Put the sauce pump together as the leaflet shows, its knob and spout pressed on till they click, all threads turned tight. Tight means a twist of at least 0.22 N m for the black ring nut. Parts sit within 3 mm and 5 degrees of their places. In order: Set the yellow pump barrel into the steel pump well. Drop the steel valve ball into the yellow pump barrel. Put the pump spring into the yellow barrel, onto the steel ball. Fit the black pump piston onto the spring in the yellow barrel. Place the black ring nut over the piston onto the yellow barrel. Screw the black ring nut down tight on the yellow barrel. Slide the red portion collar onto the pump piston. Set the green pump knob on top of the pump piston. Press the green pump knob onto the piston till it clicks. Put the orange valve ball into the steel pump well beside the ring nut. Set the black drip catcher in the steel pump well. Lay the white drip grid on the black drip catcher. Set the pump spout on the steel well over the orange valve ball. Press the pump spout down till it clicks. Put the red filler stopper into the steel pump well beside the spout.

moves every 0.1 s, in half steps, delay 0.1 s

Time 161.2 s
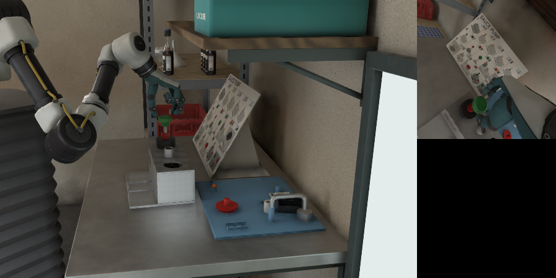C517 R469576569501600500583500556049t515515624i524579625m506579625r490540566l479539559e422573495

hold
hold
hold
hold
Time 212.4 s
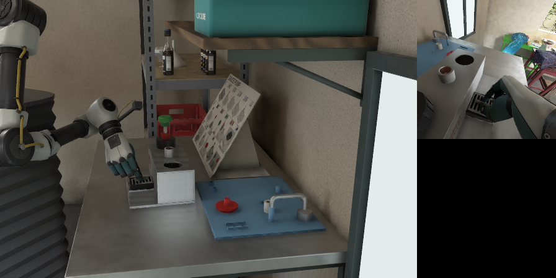C517 R451619546543590507515501401000t515538624i516557626m506544573r490540565l479539559e378584506

Rt500505500i501494499
R500500504
Rt500504499i501494498
Rt500508496i501490496m501500497r500500497l500500497
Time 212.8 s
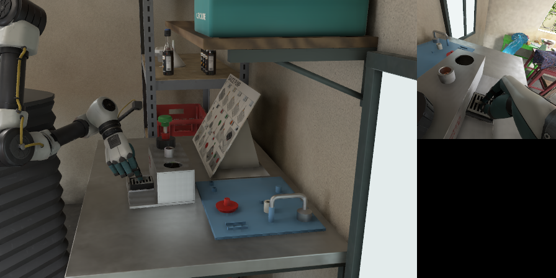C517 R451619546543590507515501401000t516540625i517555626m506544574r490540566l479539559e378584506

Ri501489496l501500497
Rt500509496i502488496m500500497
Rm500500497r500500497l501501498
R498498502t501510498m500500497l500500498
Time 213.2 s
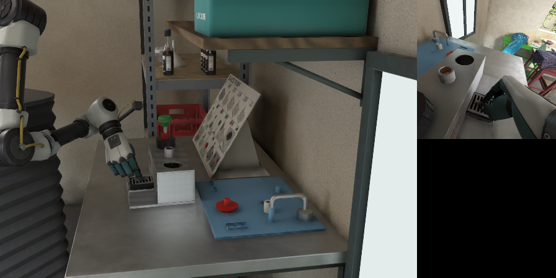C517 R451619546543590507515501401000t515540624i517554626m506544570r491540562l479540556e378584506

R496498502
Rt500508498i501491498m500500497r500500497l500500498
Ri501492498m500500497l500501498
R498498502t500508497i501491497m500500497
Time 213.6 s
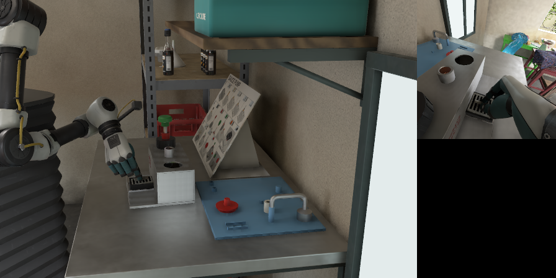C517 R451619546543590507515501401000t516540625i517554626m506544567r491540559l479540554e378584506

Rt500507498i501493498
Rt500503499i500498499m500500501
Rt500499500i500502500m500500502r500500501l500499501
Rt500497500i500504500
R500500502t500495500i499505500
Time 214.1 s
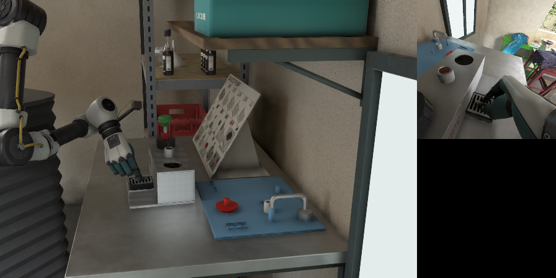C517 R451619546542590507515501401000t515538625i516556626m506544567r491540559l479540554e378584506

Rt500491499i499509499m500500503r500500502l500500502
Rt500490500i499509499m500499504r500500504l500500503
Rt500491500i499508499l500500503
R498498504500502500500t499498500i499502500m500499503r499500504l500500503
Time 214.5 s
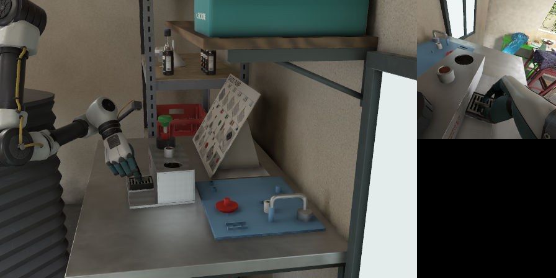C517 R451619546542590507515501401008t515530624i516563625m507543570r491540562l478540556e378584506

Rt500502500i500498500m500500502
Rt500503500m500500502l500500502
Rm500501502r500500501
hold
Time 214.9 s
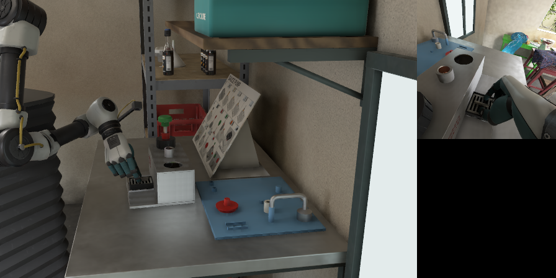C517 R450619546542590507514501401007t515531624i516562625m507543574r490540565l478539559e378584507

Rl501500501
R500486502500498500500
R500464502498496498500
R498446502496490494500
R498438502493480486500
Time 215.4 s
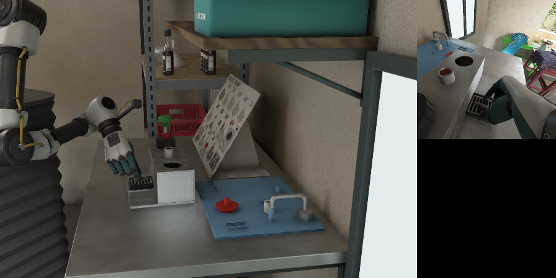C517 R451615546543590507516500401007t515531624i516562625m507544574r490540566l479539560e378584506

R498438502489472483500
R500444504487470481500
R504452506487470479500
R506458506485470479500
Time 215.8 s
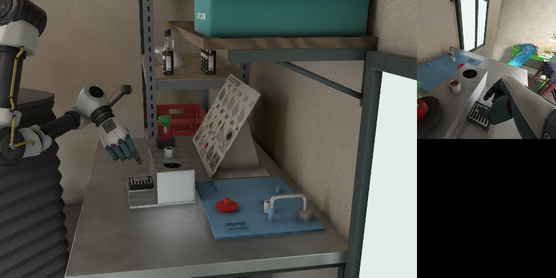C517 R451602546553584511536489408007t515531624i516562625m507544574r490540566l479539560e371582503

R510460506483470481500
R514462507483470483500
R520466509481470483500
R529468511479470485500
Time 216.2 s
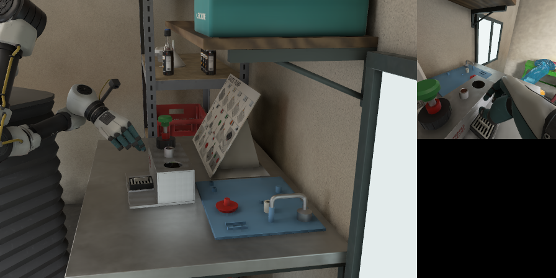C517 R454596547560579513550475417007t515531624i516562625m507544574r490540566l479539560e369578496

R543472514477470489500
R561478519476472495500
R581486524476474501500
R598496529477478511500
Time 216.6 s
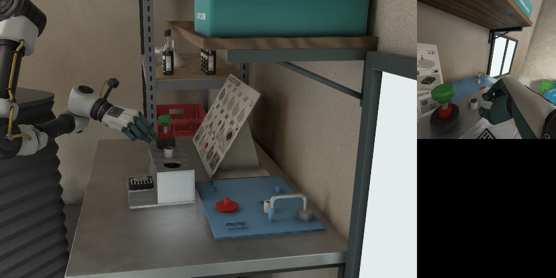C517 R464591550562577513564459435007t515531624i516562625m507544574r490540566l479539560e389572488

R606504533481486521500
R610506535485492527500
R608504531489500531500
R606502529494508532500
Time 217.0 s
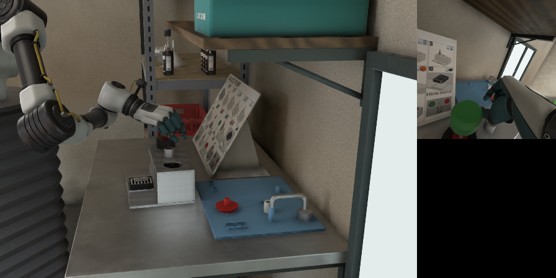C517 R485593556549587509576463446007t515531624i516562625m507544574r490540566l479539560e421561490

R593492526502516532500
R575480520507522530500
R563468515511526523500
R557464511513528519500
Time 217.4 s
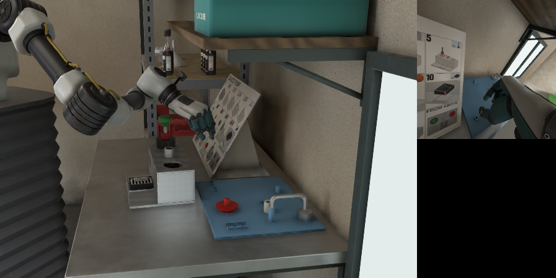C517 R504590561529596506574482435007t515531624i516562625m507544574r490540566l479539560e437556502

R555466511513526513500
R553474513508518508500
R539486512
R520494507
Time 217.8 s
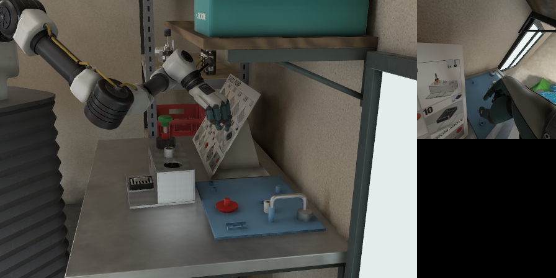C517 R515586563522597508565491425007t515531624i516562625m507544574r490540566l479539560e441559514

hold
hold
R496496500
hold
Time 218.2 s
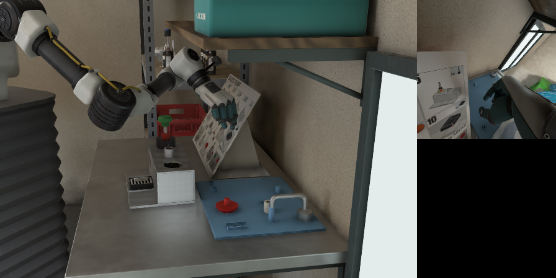C517 R515586563523597508565491425007t515531624i516562625m507544574r490540566l479539560e441560514

hold
hold
R496496500
hold
hold
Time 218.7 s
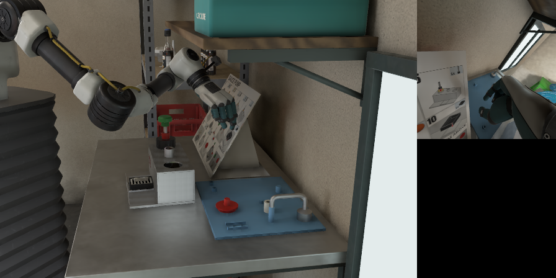C517 R515585563523597508565491425007t515531624i516562625m507544574r490540566l479539560e441559514

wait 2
Rt499496501i500506502m499500504
Rt499483503i499520503m499503521
Rt499468501i502532501m497525542
Rt500462498i505535498m499549546
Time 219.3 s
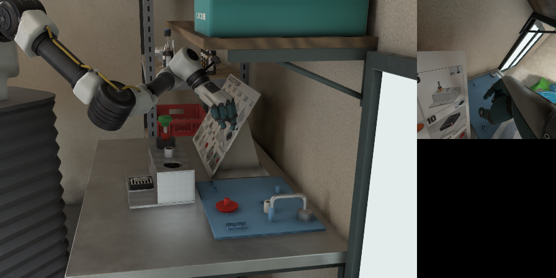C517 R515585563523597508565491425022t514522626i515575628m506544586r490540566l479539560e441559514

Rt501471496i506525496m499558530
Ri507513497m503539509
Rm502521500
hold
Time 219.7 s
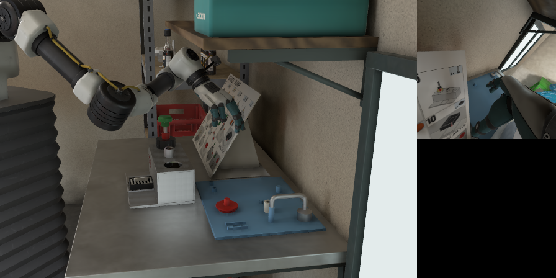C517 R515585563523597508565491425096t515488623i523605624m506603625r490540566l479539560e441559514

hold
B497496493
B492489479
B487482465
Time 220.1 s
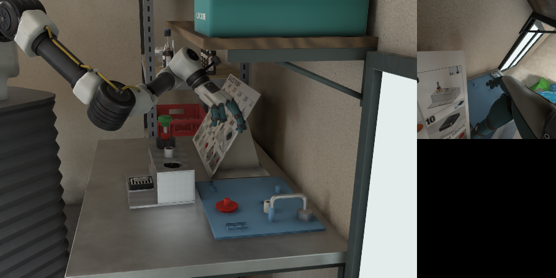C517 R516585560523597507564490424096t515488623i524606624m506606625r490540566l479539560e441559509

B483477455
B481475451
B482476454
B486481462
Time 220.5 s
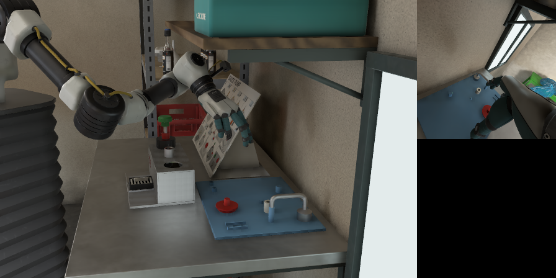C517 R518586522524597505553491416096t515488623i524606624m506607625r490540566l479539560e437559483

B491488475
B497495490
hold
hold
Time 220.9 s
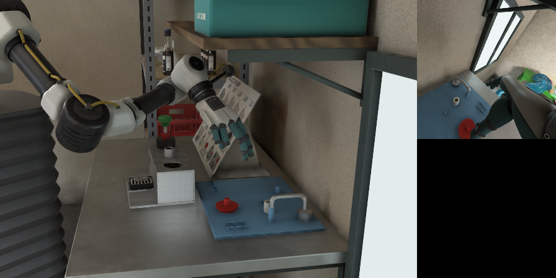C517 R517585507524597503548491413096t515488623i524606624m506607625r490540566l479539560e434560476

hold
hold
hold
hold
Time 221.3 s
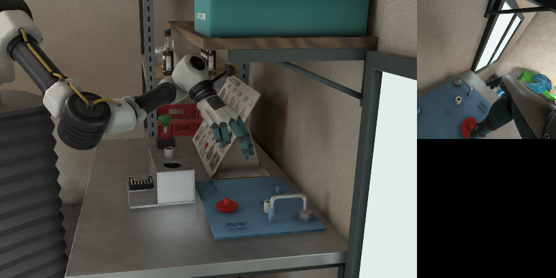C517 R517586508524597503548491413096t515488623i524606624m506607625r490540566l479539560e435559475

hold
hold
hold
hold
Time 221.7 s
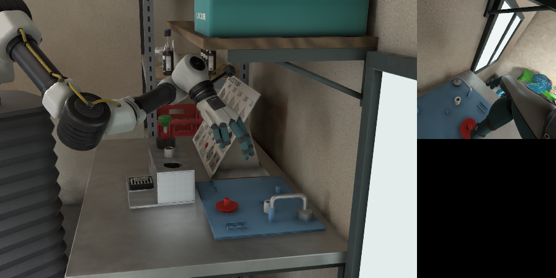C517 R517585508524597503548491413096t515488623i524606624m506607625r490540566l479539560e434559475

hold
R498504501e501504498
R498518501e501516496
R499536502e501532496
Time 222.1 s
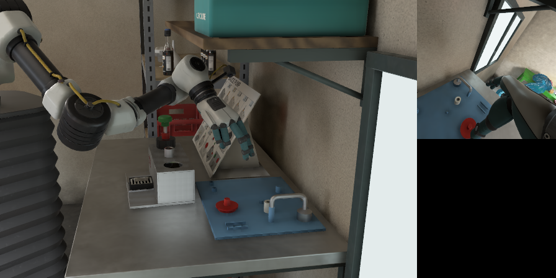C517 R517587508524597503548491413096t515488623i524606624m506607625r490540566l479539560e434561475

R499550502e501542496
R499552502e503544495
R499546502e504538493
R499538502500500500500e508530490
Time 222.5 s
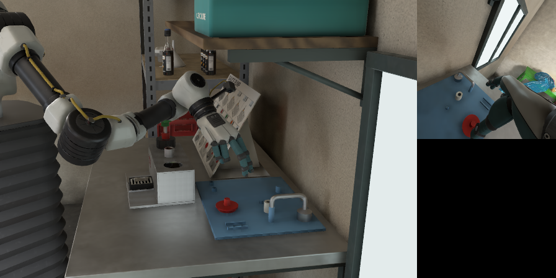C517 R517599508524597503548491413096t515488623i524606624m506607625r490540566l479539560e434570475

R498534501e509526487
R498534501e509524487
R499534502e508522485
R499526502e515508479
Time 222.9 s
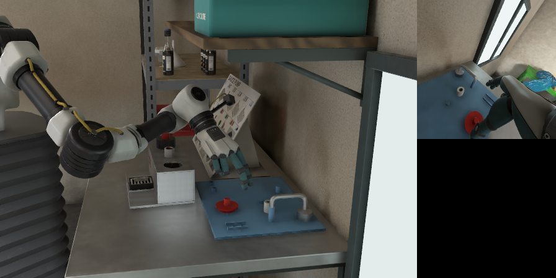C517 R517607508524597503548491413096t515488623i524606624m506607625r490540566l479539560e436575473

R501512502e513494480
hold
hold
R496496501
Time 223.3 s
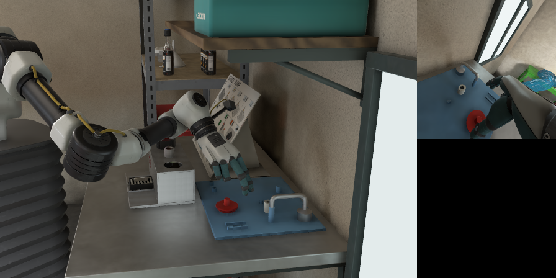C517 R518608508524597503548491413096t515488623i524606624m506607625r490540566l479539560e438575470

hold
hold
hold
R508478506498496501500t500516501i500484501m500488500
R518454514499490502500
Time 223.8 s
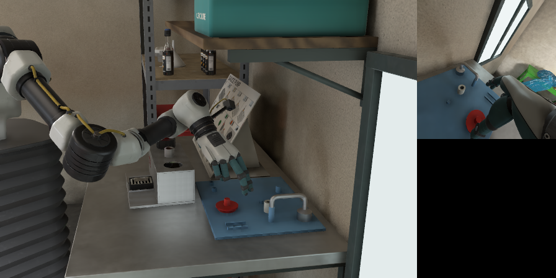C517 R518607508524597503549491413096t515490624i524602625m506605625r490540566l479539560e438575471

R535432522495482505500t500515501i500486501m500488500
R547422523494478508500t500511500i500488500m500488500
R558420507493474512500t500507500i500494500m500488500
R559430482493474514500t500506500i500496500m500488500
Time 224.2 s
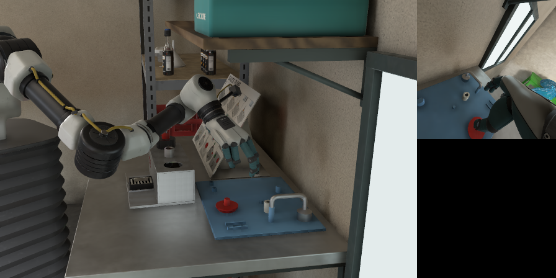C517 R525595512519598503559491420065t515507625i524585626m506590625r490540566l479539560e445575480

R557464452493476514500t500505500i500496500m500495500
R559500433495480514500m500496500
R570526438497480511500i500498500m500499500l500500499
R583534455498476509500t500507500i499497500m500496500r500500498l500500497
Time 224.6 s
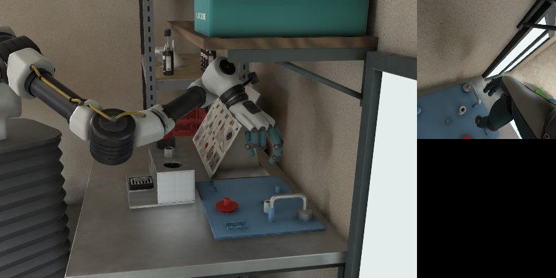C517 R538590502508600501572495431053t515513624i524580625m506581625r490540566l479539560e449568480

R583538478498476507500t500501500i500498500m500499500r500500501l500499500
R578534490497478505500t500505500i500496500m500497500r500500499l500500499
R564532498497480505500t500498500i500501500m500501500r500500501l500500501
R549532499497484503500l500500501
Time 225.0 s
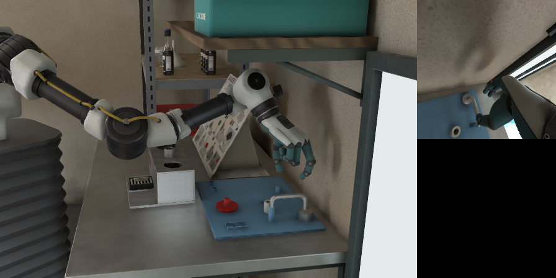C517 R555597497501600501583500444047t515517625i524578626m506579625r490540565l479539559e456569499

R531532500498490501500r500500501
R513528501t500498500
R500518500
hold
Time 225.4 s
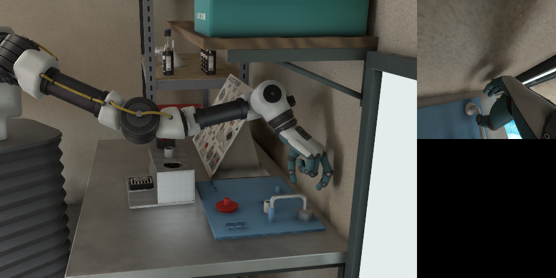C517 R561604497500600500586501449050t515514625i523580625m506580625r490540566l478539560e459567506

R494498500
hold
hold
hold
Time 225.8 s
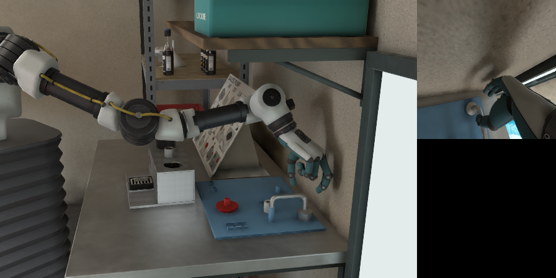C517 R561604497500600500586500449051t515514625i523580625m506580625r490540566l478539560e459568506

hold
R493496498
hold
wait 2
R494512502
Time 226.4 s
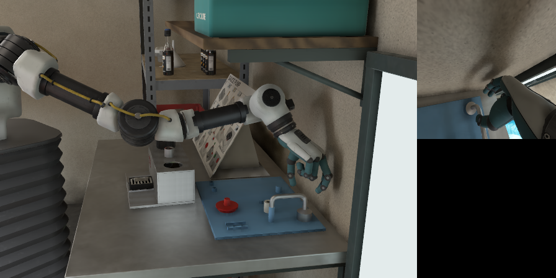C517 R561604497500600500586500449051t515514625i523580625m506580625r490540566l478539560e458568505

R495532503
R495548503
R494550502
R494550502
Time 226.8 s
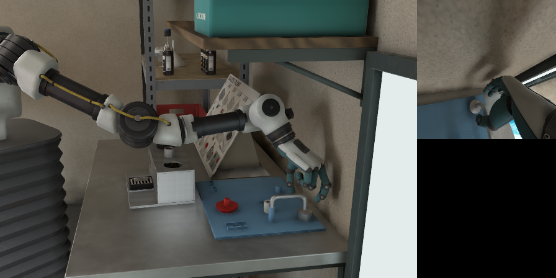C517 R560615497500600500586500449051t515514625i523580625m506580625r490540566l478539560e457570507

R494546500t500505500i500495500m500495500
R496534499
R494524500t500505500i500495500m500495500
R494510502t500505500i500495500m500495500
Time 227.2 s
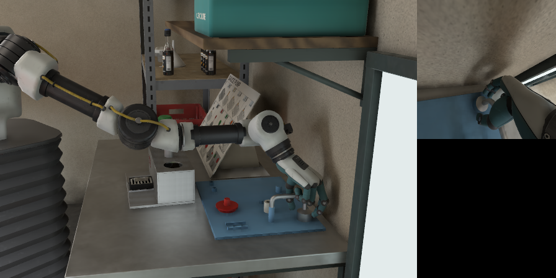C517 R560622497500600500586500449042t515518625i523575626m506575625r490540566l478539560e457572509

Rt500504500i500495500m500495500
Rt500504500i500495500m500495500
Rt500504500i500494500m500495500
Rt500505500i500499500m500495500
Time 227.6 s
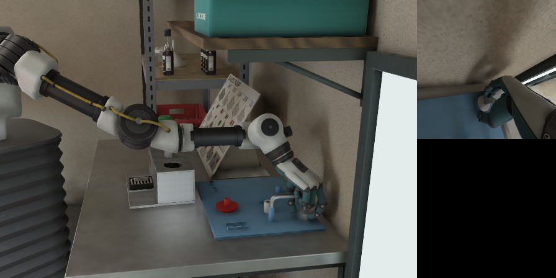C517 R560622497500600500586500449032t515523625i524570626m506569626r490540566l478539560e457572509

Rt499500500m500498500
Rt500508498i500495499m500497499r500500499l501500499
Rt501514497i499491498m500494498r500500497l501500497
Rt501516496i499490498m500493497
R494484500t501516496i499490497m500492497r500500497
R496468499r500500497l501500497
R491452506500498500500t502516496i499489497
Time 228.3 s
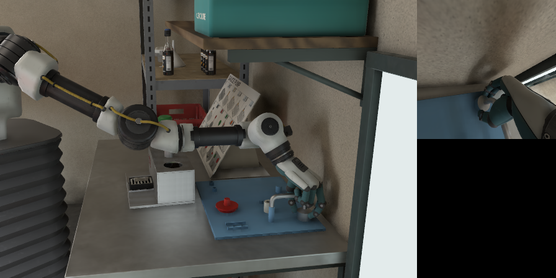C517 R560619497500600500586500449029t515524624i524569625m506568625r490540562l479539556e457572508

R480446520t502516496i498490498m500493498r500500497
R462452535500496500500r500500497l500500498
R444466548500496500500t502518496m500492498l500500498
R437482552500494500500t503521494i498488497m500491497r500501497l500501498
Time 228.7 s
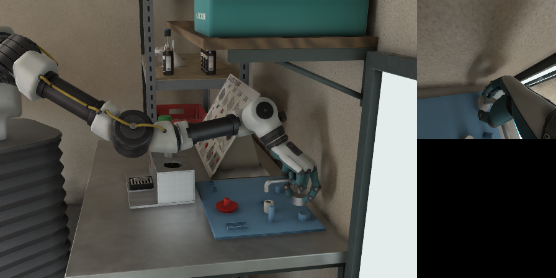C517 R554612504501600500587499451029t515524624i524569626m506568625r490540559l479539553e453576500

R443492542t503522494i499487497m500490496
R458496528501496502500l500501499
R476498513r499501499l500501499
hold
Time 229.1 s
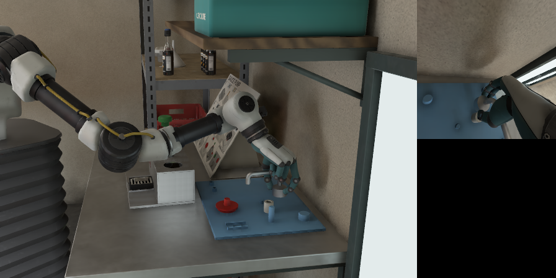C517 R546612510500600500588500453029t515524624i525569626m506567625r490541557l479540552e448580494

R498496501
Rr500502499l500501499
hold
R496496501
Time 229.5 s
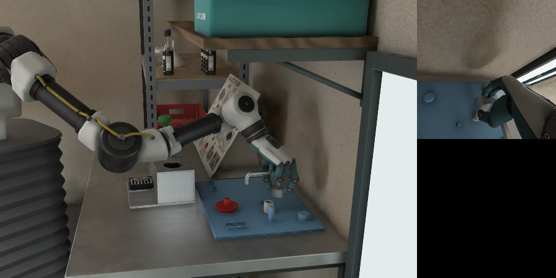C517 R546612510500600500588500453029t515524624i525569626m506567625r490543556l478542551e448580494

Re499494504
Re496490507
R498496499e494484510
R496500499e493482512
Re493478514
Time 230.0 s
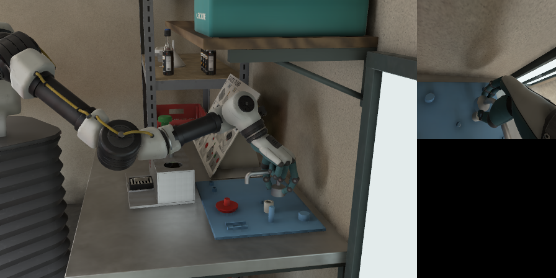C517 R546612510500600500588500453029t515524624i525569626m506567625r490543556l478542551e447577496

Re492474517
Re493470519
Re493466519
Re493466520
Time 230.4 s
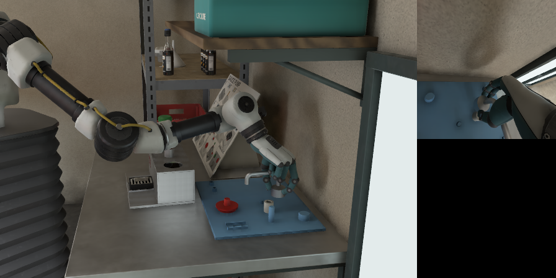C517 R546612510500600500588500453029t515524624i525569626m506567625r490543556l478542551e446572499

Re495464520
Re495462522
Re495460522
Re497460521
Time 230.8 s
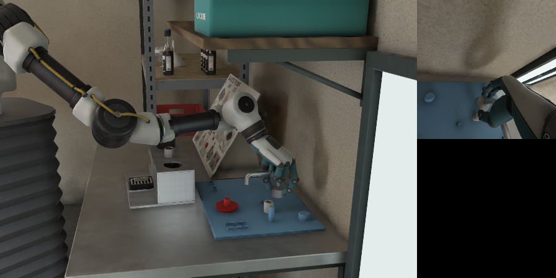C517 R546612510500600500588500453029t515524624i525569626m506567625r490543556l478542551e444564502

R496496499t504522494i497487497m500491497e498460523
Re499462521
R496494501e501466518
Re502472516
